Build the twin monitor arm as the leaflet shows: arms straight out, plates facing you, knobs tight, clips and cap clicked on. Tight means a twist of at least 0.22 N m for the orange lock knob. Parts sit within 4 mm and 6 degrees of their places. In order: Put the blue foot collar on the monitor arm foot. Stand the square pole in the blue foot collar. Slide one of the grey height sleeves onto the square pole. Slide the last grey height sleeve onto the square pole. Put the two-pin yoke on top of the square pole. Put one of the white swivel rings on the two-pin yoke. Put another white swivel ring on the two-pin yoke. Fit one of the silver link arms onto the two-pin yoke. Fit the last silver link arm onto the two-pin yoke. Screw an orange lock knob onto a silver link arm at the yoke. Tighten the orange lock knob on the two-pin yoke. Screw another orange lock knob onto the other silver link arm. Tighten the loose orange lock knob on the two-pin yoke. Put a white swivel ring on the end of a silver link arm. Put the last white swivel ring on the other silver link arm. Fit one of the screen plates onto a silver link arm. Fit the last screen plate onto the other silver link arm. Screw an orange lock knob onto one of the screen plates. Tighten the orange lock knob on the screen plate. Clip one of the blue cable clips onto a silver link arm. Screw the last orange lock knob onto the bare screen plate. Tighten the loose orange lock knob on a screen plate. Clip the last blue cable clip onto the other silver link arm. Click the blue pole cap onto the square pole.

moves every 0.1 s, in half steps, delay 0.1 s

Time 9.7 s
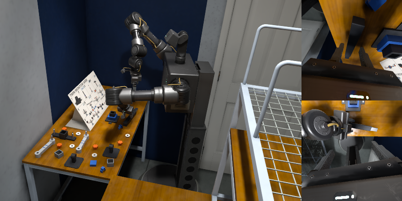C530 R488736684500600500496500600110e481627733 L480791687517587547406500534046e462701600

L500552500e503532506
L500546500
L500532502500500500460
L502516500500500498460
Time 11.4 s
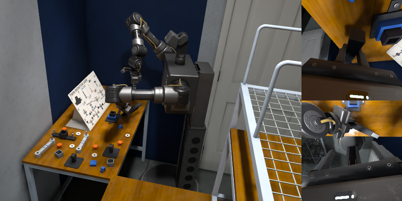C530 R488736684500600500496500600110e482628734 L476786688517584551421481558030e462696598

L473454507528560541500e500470478
L473452507530558543500e502470478
L473450507530558543500e502468478
L475450507529558545500e504470484
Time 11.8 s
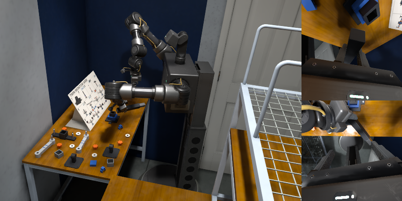C530 R488736684500600500496500600110e481627733 L471777689517579559459452577030e462689595

L473448507529556545500e504472482
L475452507529554547500e504476482
L473450509529552549500e504476484
L475450507529554549500e503478486
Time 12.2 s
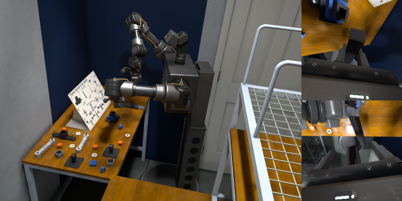C530 R488736684500600500496500600110e481628733 L466767691517573566508432573030e462682592

L473450507529552551500e505474490
L475450505529550551500
L475450507529548553500
L475448507529548553500
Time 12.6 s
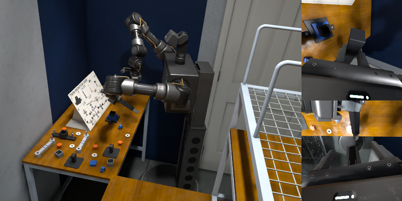C530 R488736684500600500496500600110e481628733 L461758692517566573555432549030e463677590

L475452507528546555500
L475452507528544555500
L473450507528544557500
L475450507528542559500e501496490
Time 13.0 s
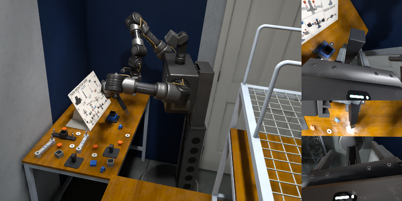C530 R488736684500600500496500600110e481628733 L456749694517559579587454515030e464674588

L477454506526540557500e501500488
L479464506525534553500e501500492
L486490503516524536500
L494514501510512519500
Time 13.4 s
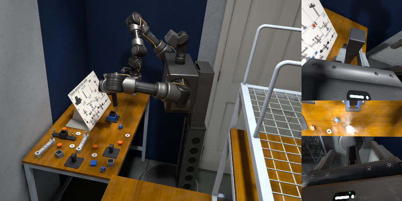C530 R488736684500600500496500600110e481628733 L451741695517552584598491485030e465672586

L498520502
hold
L500500500
hold
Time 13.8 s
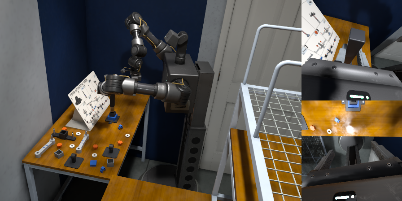C530 R488736684500600500496500600110e481627733 L449743696518550585598500480030e464675587

L502498498
hold
L500500498
L502506498
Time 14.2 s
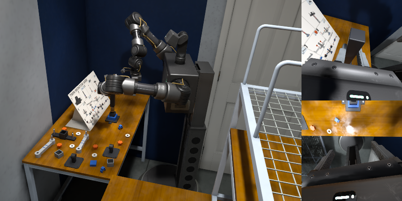C530 R488736684500600500496500600110e481627733 L450743695518550585598500480030e464675587

L502514498
L502522498
L500526500e496528498
L500542500e494548495
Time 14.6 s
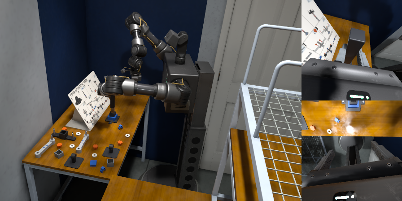C530 R488736684500600500496500600110e481627733 L450745695518550585598500480030e464677587

L500554500
L502550498
L502530500
L502512500
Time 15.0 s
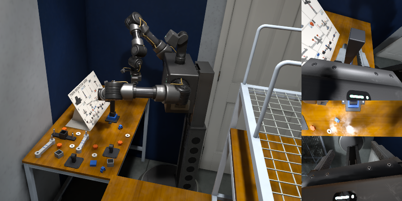C530 R488736684500600500496500600110e481627733 L450755695518550585598499480030e463686587

hold
hold
hold
hold
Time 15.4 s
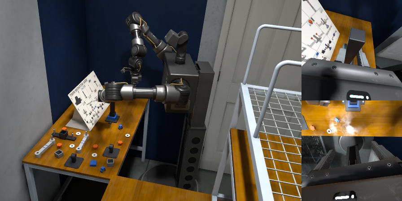C530 R488736684500600500496500600110e481627733 L450757695517550585598500480030e463687587

L500502500500500500511
hold
hold
hold
L500500500
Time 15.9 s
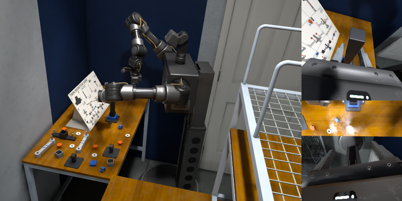C530 R488736684500600500496500600110e481627733 L450757695517550585598500480041e463687587

hold
L499498490
L495498473
L490502447498500500515e509500453
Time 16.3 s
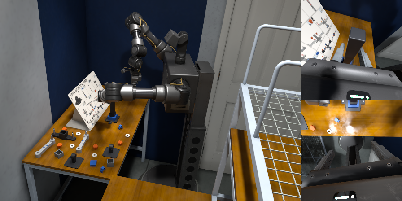C530 R488736684500600500496500600110e481627733 L450757694517550585598500480041e463687587

L486504420494496497500e516498429
L489512394485486494500
L497522377473470489500e530476405
L506534366461454486500e536470405
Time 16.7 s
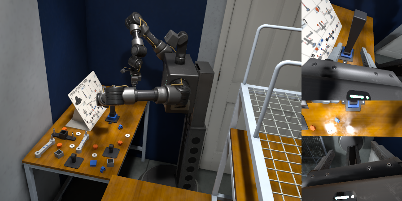C530 R488736684500600500496500600110e481628733 L447759678513555582599497486056e465686575

L511540360457442485500e542472404
L513542361459434488500e543480414
L513544357461430492500e545488420
L513542357466428496500e546506424
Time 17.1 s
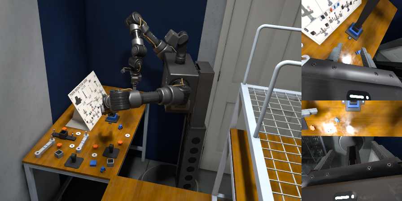C530 R488736684500600500496500600110e481627733 L450766651490575566595489528056e473681557

L511540356472426501500
L511538356479422506500e550530429
L511534356485422510500e551536433
L513536357490422517500
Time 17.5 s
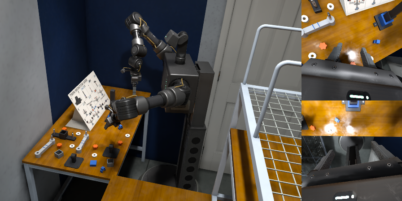C530 R488736684500600500496500600110e481627733 L452774623462583540570498571056e483684542

L511534354496422522500e572566431
L512528371499432524500e580574428
L509522398502448522500
L508518422504460521500
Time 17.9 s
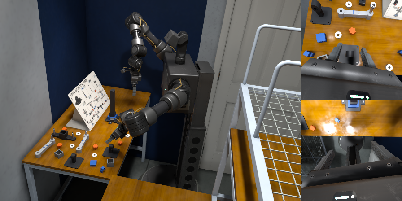C530 R488736684500600500496500600110e481627733 L455779597438577514529506595056e497695528

L505516434504466519500
L506514440504468517500
L506510446504474517500
L503508450506478517500
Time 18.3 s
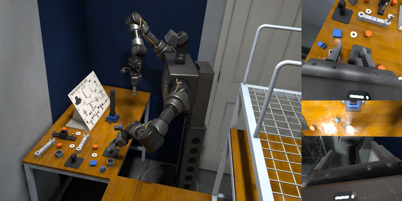C530 R488736684500600500496500600110e481628733 L456783585428569501506505600056e514709518

L501508448504480517500e583590497
L499508450504480519500e566584507
L501510450504480519500e553576514
L500518460504484515500e535556516
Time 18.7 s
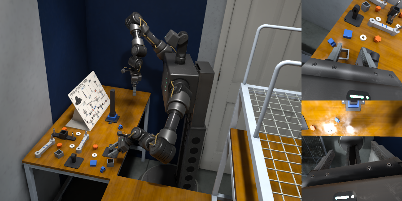C530 R488736684500600500496500600110e481627733 L458785576422562493492502600056e530725517

L499530474503490510500
L497528490501496506500
L498516498500498504500
hold
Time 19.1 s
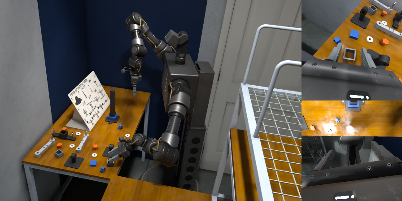C530 R488736684500600500496500600110e481627733 L458789571419558489486500599056e535732519

hold
hold
L500510500
L500524500
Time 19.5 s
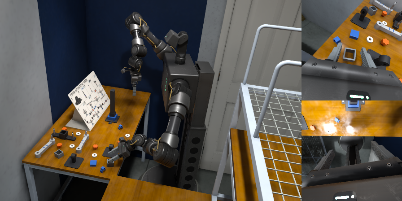C530 R488736684500600500496500600110e481627733 L458790571419557488486500599056e535734519

L500542500
L500552502
L500546502
L502532500500500500460
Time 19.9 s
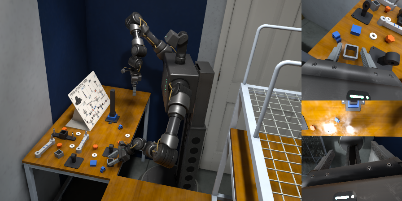C530 R488736684500600500496500600110e481627733 L458798571419557488486500599056e535737521

L502516500500500500460
L502508500500500500460
L500502500500500500460
L500498500
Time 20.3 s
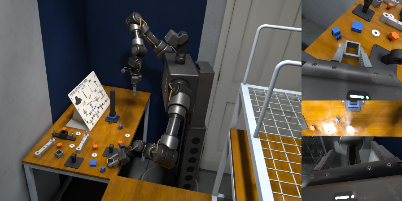C530 R488736684500600500496500600110e481627733 L458801571419557488486500599039e535739522

L500486500
L500468504500500498500
L498440518499506494500
L496424534495512489500
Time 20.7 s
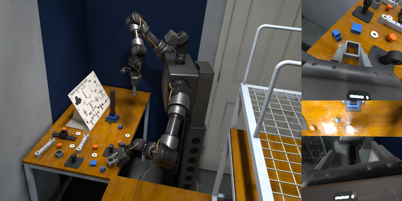C530 R488736684500600500496500600110e481628733 L458797571419558488486500599039e535737521

L498434540495514487500
L498458540495514489500
L498476536497514490500e467452488
L498480536497514490500e455438489
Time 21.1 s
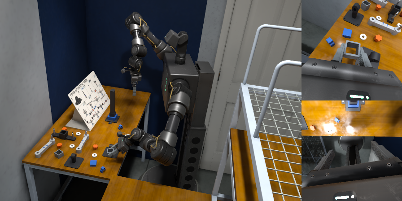C530 R488736684500600500496500600110e481627733 L457786579423563493495504600039e532730519

L498478536497514490500e443424492
L502480540497514490500e425418502
L504482539497514490500
L502480538497516488500
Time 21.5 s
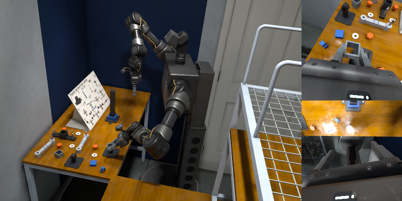C530 R488736684500600500496500600110e481627733 L456781586426567499505506600039e522718517

L500476536495516487500e372398555
L498474534493516487500e380408566
L498474538493516487500e400424568
L497470546496520485500e421426564
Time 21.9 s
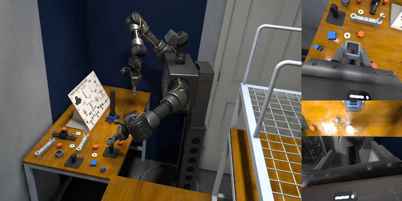C530 R488736684500600500496500600110e481627733 L456776594431572506517508598039e500701525

L495454570496532481500
L494438596494542479500
L494426616494550479500
L495428622498554480500e466422557
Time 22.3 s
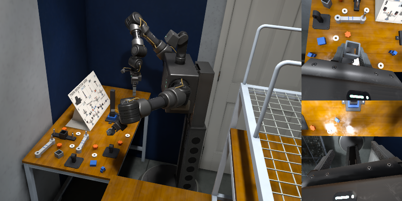C530 R488736684500600500496500600110e481627733 L455767608443580517539508592039e487685538

L495432622502556482500
L495434624507558487500
L495438626511560489500
L494442630513562491500e475486542
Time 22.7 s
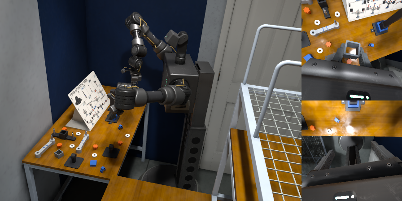C530 R488736684500600500496500600110e481628733 L454754632462585536570501571039e480673548

L494446634517562494500e470496551
L494450636520560498500e468506555
L492454636524560501500e466520557
L492456636530560503500e465528563
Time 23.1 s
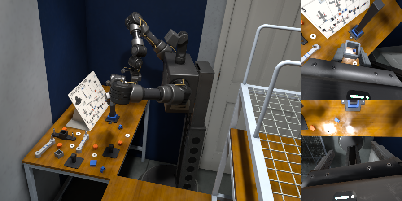C530 R488736684500600500496500600110e481627733 L452743658484581556593493537039e475671558

L492458634533558508500
L492462632535554510500
L493466628537548512500
L492478612533540512500
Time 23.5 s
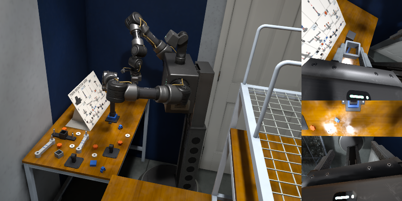C530 R488736684500600500496500600110e481627733 L451735683506568573600494497039e468676571

L494500572523526508500
L497520532512512503500
L499520506
L500512498502500500500
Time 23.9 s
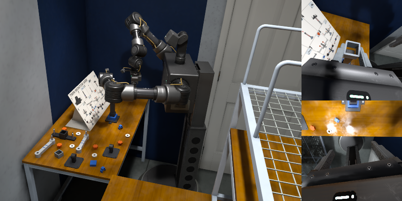C530 R488736684500600500496500600110e481627733 L450736696516558580598500481039e464684582

hold
hold
L500500502
L500506502
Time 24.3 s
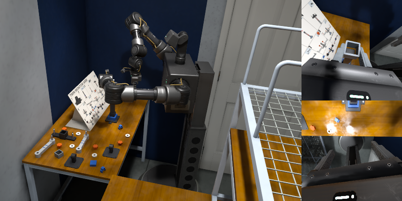C530 R488736684500600500496500600110e481627733 L450737696516557580598500481039e464685581

L500514500
L500522500
L500528500
L500542500
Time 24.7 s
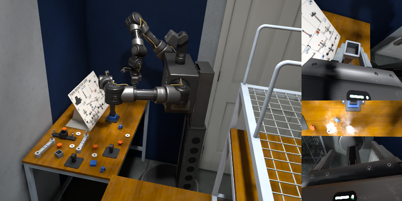C530 R488736684500600500496500600110e481628733 L450740696516557580598500481039e464687582

L500558500
L500572500
L500576500
L500578500e503544506
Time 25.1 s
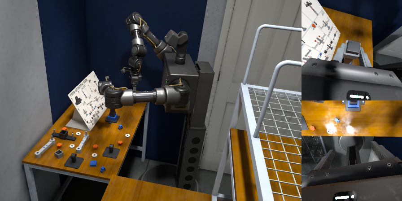C530 R488736684500600500496500600110e481627733 L450751696516557580598500481039e463693583

L500578500e501544512
L500578500
L500578500500498500500
L500576500
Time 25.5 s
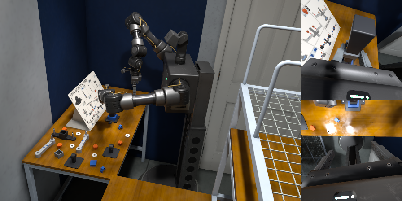C530 R488736684500600500496500600110e481628733 L450766696516557580598500481039e464702585

L500576500
L500572500
L500566500
L500548500
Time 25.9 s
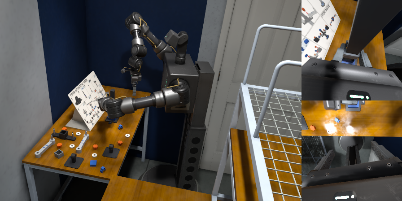C530 R488736684500600500496500600110e481627733 L450781696515557581598500482039e465712587

L500530500
L500512500
hold
hold
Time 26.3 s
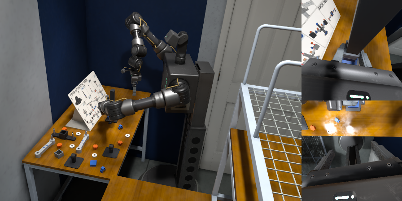C530 R488736684500600500496500600110e481627733 L450786696515557581598500482039e466717589

hold
L500502500500500500512
hold
hold
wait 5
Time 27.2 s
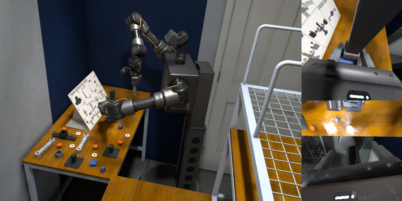C530 R488736684500600500496500600110e481627733 L450786696515557581598500482051e466717589

L501498492
L498500480
L492500457
L487500432498500500500
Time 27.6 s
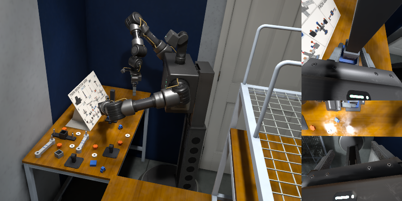C530 R488736684500600500496500600110e481627733 L450786694515557581598500482051e466717587

L495492411486500503500
L514482401467502507500
L533478401449502511500
L546484402436500511500e484376500
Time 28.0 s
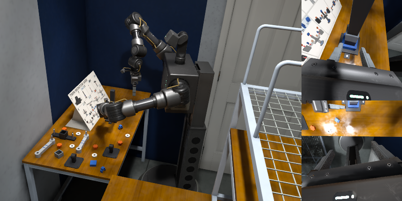C530 R488736684500600500496500600110e481627733 L449785679514564575598500482051e466710577

Re500498498 L552494403430500513500e485380529
L553502401426500514500
L551506399428502515500
L546504404432502513500
